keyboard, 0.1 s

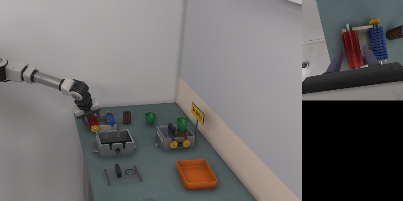R -224 811 1560, 17 86 49, 91 -33 26, 55. Base. Camera 856, 2 41 91, 100 -6 0

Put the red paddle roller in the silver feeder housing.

> d1 f3 w2 x1
